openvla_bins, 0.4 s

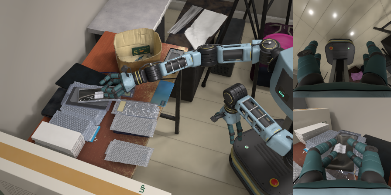R -181 -39 1400, -95 30 3, -21 -74 64, 24, tips 19 -20 131, 19 20 131, -19 20 131, -19 -21 131. L 340 130 1372, 5 65 76, -41 -68 61, 112, tips 19 66 131, 19 -66 131, -19 -66 131, -19 66 131. Camera 1127, -5 -65 -76

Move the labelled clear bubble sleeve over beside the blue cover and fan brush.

134 124 130 127 120 119 55 128 128 128 128 128 128 128 128 128 128 129 128 128 128 128 128 128 128 255 128 128 128 128 128 128 128 128 128 128 128 128
